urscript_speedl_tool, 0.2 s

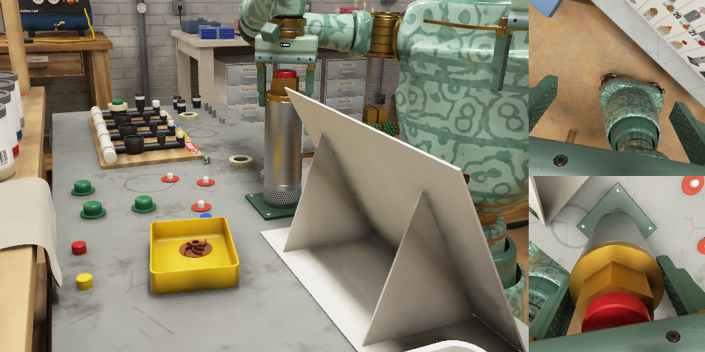R 42 213 961, 0 100 0, -99 0 16, 75. L 365 125 658, 0 100 0, -76 0 65, 110. Base. Camera 430, 1 36 93, 100 -1 0

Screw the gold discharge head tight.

speedl(in_tool([0.000, 0.000, 0.000, 0.00, 0.00, 0.00]), a=5) # right
rq_move(25) # right
speedl(in_tool([0.000, 0.000, 0.000, 0.00, 0.00, 0.00]), a=5) # left
rq_move(0) # left
set_base([0.000, 0.000, 0.00])
